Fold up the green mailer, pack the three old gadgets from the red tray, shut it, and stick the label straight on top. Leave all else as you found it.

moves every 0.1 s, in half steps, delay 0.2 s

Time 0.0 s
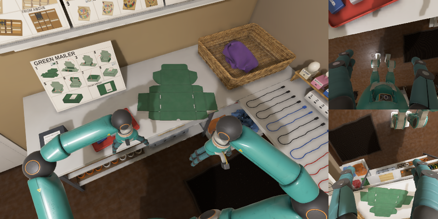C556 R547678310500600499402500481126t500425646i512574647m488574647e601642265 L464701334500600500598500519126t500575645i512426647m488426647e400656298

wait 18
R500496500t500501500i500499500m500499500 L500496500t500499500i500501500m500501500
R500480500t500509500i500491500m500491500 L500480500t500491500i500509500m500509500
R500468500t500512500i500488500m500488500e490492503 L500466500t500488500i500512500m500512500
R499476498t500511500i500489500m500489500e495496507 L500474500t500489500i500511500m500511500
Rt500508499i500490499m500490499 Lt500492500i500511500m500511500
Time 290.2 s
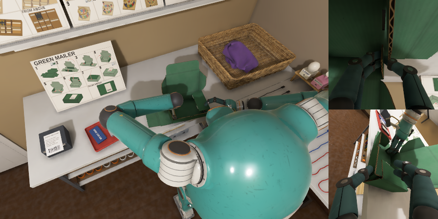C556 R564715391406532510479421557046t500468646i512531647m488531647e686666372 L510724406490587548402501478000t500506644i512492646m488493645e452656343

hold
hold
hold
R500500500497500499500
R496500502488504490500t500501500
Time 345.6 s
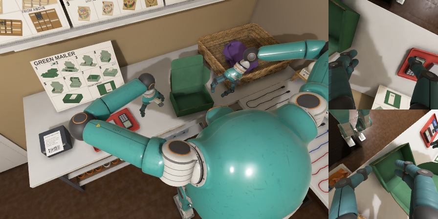C556 R579695404454585474411459521051t500465646i512534646m488533646e672620396 L485703389506598516435516426115t500567645i512434647m488434646e435638322

R545510483480516479500 L441502477495466498500
R546508481482516478500 L441504477496466500500t500499500
R548506480482518478500 L442504476496464500500
R551504480480518479500 L443502478495464498500
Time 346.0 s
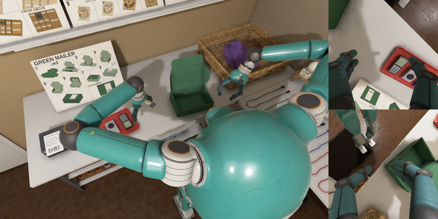C556 R589697400465588467410478537051t500465646i512534646m488533646e674618394 L472704384503599514456514411116t500568646i512434647m488434646e432635312

R552504480480516479500 L443502478496466497500
R552504480480518479500 L443504478496466500500e494482467
R549502481483516480500 L442504478496466500500e496480471
R530500489489510488500 L442502478495466498500
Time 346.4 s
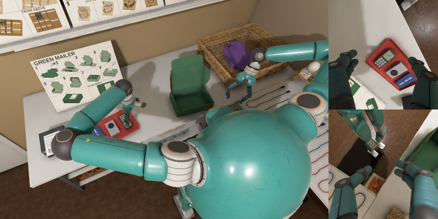C556 R599698396473588460413496549051t500465646i512534646m488533646e677617391 L461704379502599512479512403115t500567646i512434647m488434646e430633306

L444504475495466498500
L443504478496466500500
L442502478496466500500
R500500500 L441502477495464498500
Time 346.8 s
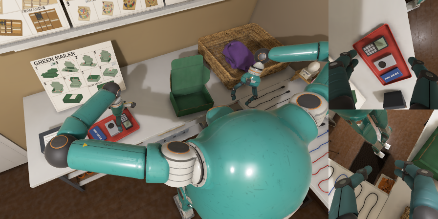C556 R604698394477587456417506555051t500465646i512534646m488533646e679616389 L448705374500600509505509400116t500567646i512434647m488434646e430630300

L442504476496464497500
L442504478497466499500
L442502478496466500500
L443502478495466498500
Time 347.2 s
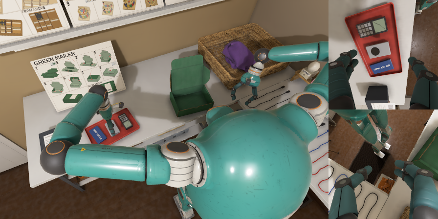C556 R604698394477587456416506555051t500465646i512534646m488533646e679616389 L435705369500600505532505405116t500567646i512434647m488434646e429628294

L442502476495466498500
L442504476496466500500
L446504478496468500500
L467502488497480499500
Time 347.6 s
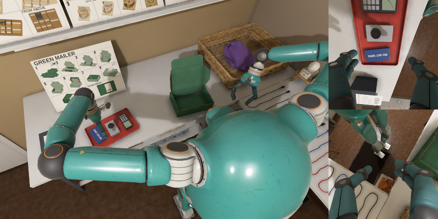C556 R604698394477587456416506555051t500465646i512534646m488533646e679616389 L422706363500600502555501417116t500567646i512434647m488434646e429627291

hold
hold
hold
hold
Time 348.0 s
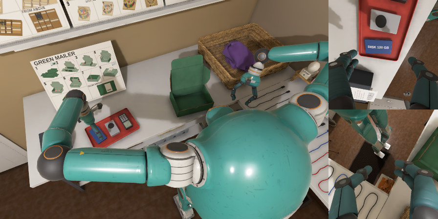C556 R604698394477587456416506555051t500465646i512534646m488533646e679616389 L417706361501600500565500424116t500567646i512434647m488434646e429627290

L500500500
L500498500
R501498502
L498498501
R500500500
hold
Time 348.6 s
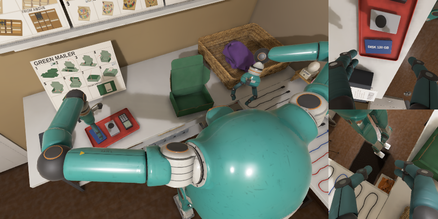C556 R604698394477587456416506555051t500465646i512534646m488533646e679616389 L417706361501600500565500424116t500567646i512434647m488434646e429627290

L502504499t500496500i500504500m500505500
L505528497495500496500t500497501i500503501m500504501
L507556496490498494500t500488502i500510502m500510502
L509570495489498492500t500499500i500501500m500502500e499534532
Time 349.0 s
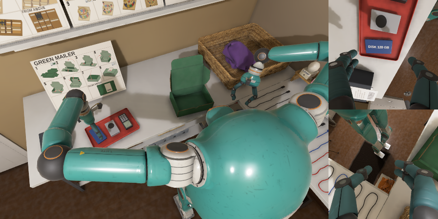C556 R604698394477587456416506555051t500465646i512534646m488533646e679616389 L417706361500600500565500424114t500566646i512435647m488435646e429627290

L507564496491498491500t500493501i500507501m500507501
L505548497t500504498i500498499m500497499
L504530498t500498500i500502500m500502500
L502522499500500500500t500504499i500497499m500496499
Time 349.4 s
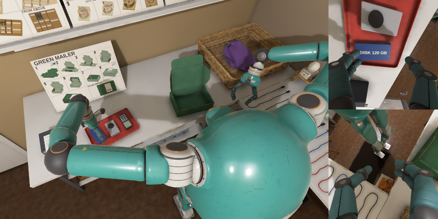C556 R604698394477587456416506555051t500465646i512534646m488533646e679617389 L418721360507599493565490425099t500559647i512442648m488442647e429635297

L500520500
L505516493i500497499
L511516486t500501499i500496499
L513514482i500497500m500498500
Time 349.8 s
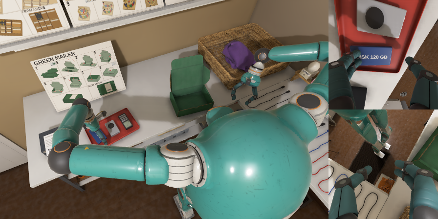C556 R605697394477587456416506555051t500465646i512534646m488533646e679617389 L419724360507600494566491425103t500562646i512442647m488441647e429636297

L515512481
L517510480m500503501
L515508481i500505502m500506502
L509496486i500507502m500508502
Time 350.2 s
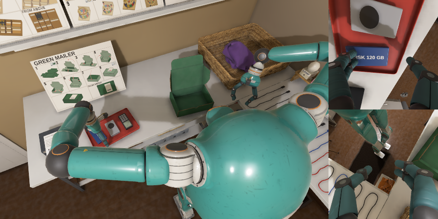C556 R605698394477587456416506555051t500465646i512534646m488533646e679617389 L421724358505600495566493425112t500562645i512433645m488433645e429635294

L500484496496500497500i500508502m500509502
L485490519505500504500i500507502m500507502
L473502534513500511500i500502500m500501500
L481516524509500509500i500499500m500498500
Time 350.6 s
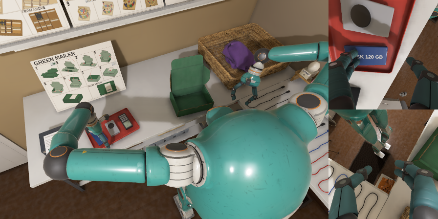C556 R604698394477587456416506555051t500465646i512534646m488533646e679617389 L422723356506600494566491425107t500562645i512438647m488439647e429634292

L493522508
L500524500
L501522497
L501522497
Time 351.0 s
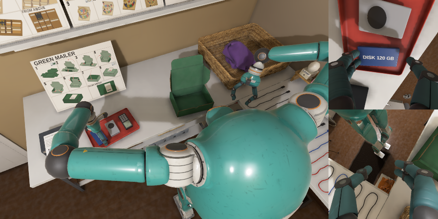C556 R604697394477587456416506555051t500465646i512534646m488533646e679617389 L418726361500600500566499425106t500562645i512439647m488440647e429636294

Li500499499m500498499
hold
hold
L501502497t500499501i500498500
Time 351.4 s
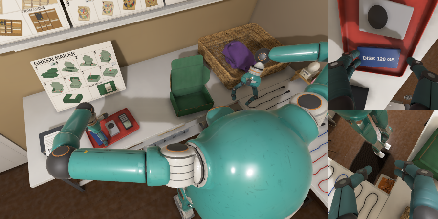C556 R605698394477587456416506555051t500465646i512534646m488533646e679617389 L418726361499600501566501425106t500563645i512440646m488440646e429636294

L499490498
L492486511499502498500m500498501
L487490523m500499501
L491504518i500501501m500501501
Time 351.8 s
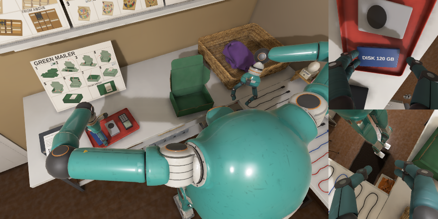C556 R604698394477587456416506555051t500465646i512534646m488533646e679617389 L418726361500600500566500425107t500562646i512438646m488438646e429636294

L497516506
L500520500
L500520500m500501500
L500514500
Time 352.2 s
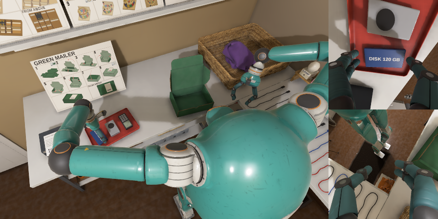C556 R604697394477587456416506555051t500465646i512534646m488533646e679617389 L416726364501600500565500424107t500562646i512438647m488438647e429638297

hold
hold
Lt500496500i500504500m500504500
hold
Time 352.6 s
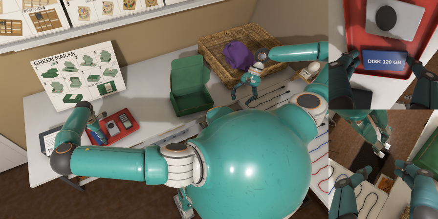C556 R604697394477587456416506555051t500465646i512534646m488533646e679617389 L416728364500600500566500424107t500562646i512438647m488438647e429639297

Lt500496500i500504500m500504500
Lt500497500i500505500m500505500
Li500505500
Lt500502500i500505500m500505500
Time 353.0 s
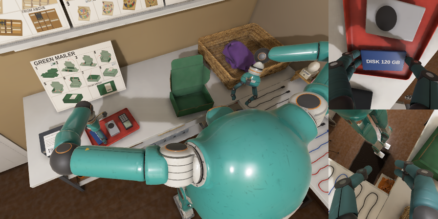C556 R604698394477587456416506555051t500465646i512534646m488533646e679617389 L416728364500600500565500424100t500559646i512441647m488441647e429639297

Lt500499500i500502500m500502500
Lt500491501i500506501m500506501
Lt500483501i500511501m500511501
Lt500482501i500514501m500514501
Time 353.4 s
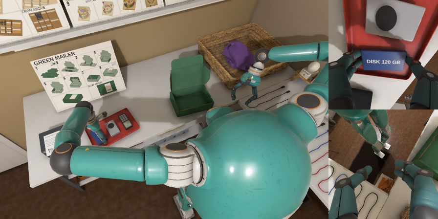C556 R604698394477587456416506555051t500465646i512534646m488533646e679617389 L416728364500600500565500424098t500559646i512444646m488444646e429639297

Lt500482500i500516501m500516501
hold
L499478498
L499434498i500516501e498458488
L502402504
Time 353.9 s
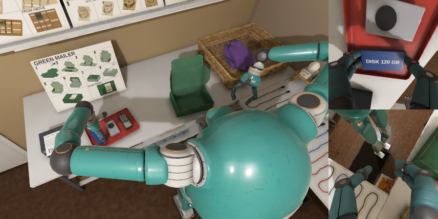C556 R604698394477587456416506555051t500465646i512534646m488533646e679617389 L416728364500600500565500424094t500556646i512444646m488444647e429639297

L512398505500502500500
L533424512500512500500
L558460522500526500500
L576486528497536499500
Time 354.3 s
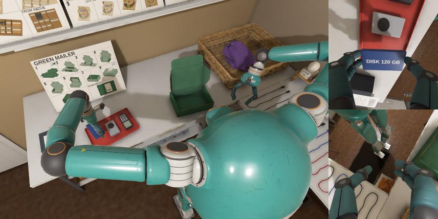C556 R604697394477587456416506555051t500465646i512534646m488533646e679617389 L418708364500600501564501423094t500556646i512445647m488445647e429630294

L581494530497538499500
L584496531500536500500
L587496529500536500500
L587496529500538500500e506508542
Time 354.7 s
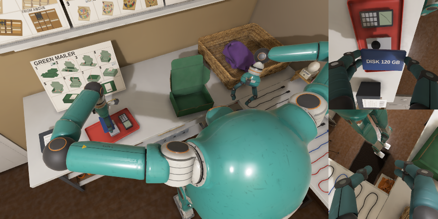C556 R604698394477587456416506555051t500465646i512534646m488533646e679617389 L434705370500600500542500409094t500556646i512445647m488445647e429629297

L588496531500538500500
L585496530500536500500
L583498529499536498500
L583496529499536498500
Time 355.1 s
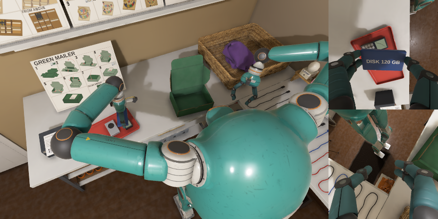C556 R604697394477587456416506555051t500465646i512534646m488533646e679616389 L454704377499600500515500401094t500556646i512445647m488445647e430632307

L583496529500536500500
L584498528500536500500
L584500527499538498500e529510564
L582500527499538498500
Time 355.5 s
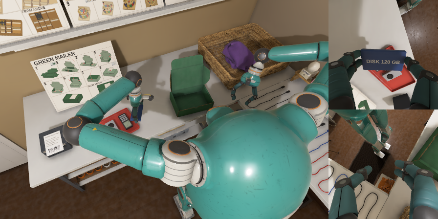C556 R604697394477587456416506555051t500465646i512534646m488533646e679617389 L474703385499600500484499401094t500556646i512445647m488445647e435637322

L579500527499536498500
L581500526499536498500
L581500526500536500500
L581500526500536500500
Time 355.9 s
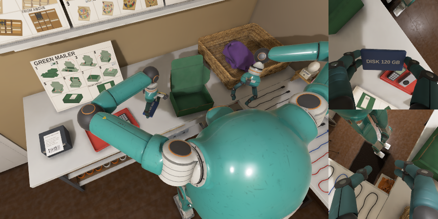C556 R604698394477587456416506555051t500465646i512534646m488533646e679617389 L490704390500600499460499408094t500556646i512445647m488445647e441639333

L582500527500536500500
L583500529500536500500
L584500531499538498500
L585500533501538497500
